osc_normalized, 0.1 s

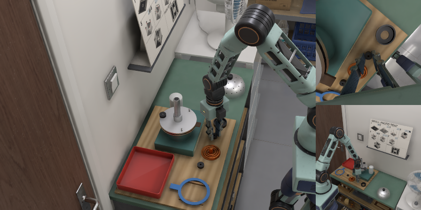R 387 -134 890, 0 0 -100, -73 -68 0, 24. Base. Camera 257 1007 2188, 21 -68 -70, -97 -22 -8

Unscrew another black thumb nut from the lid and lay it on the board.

[-0.001, -0.002, -0.001, -0.009, -0.006, -0.005, 0.48, 0.000, 0.000, 0.000]
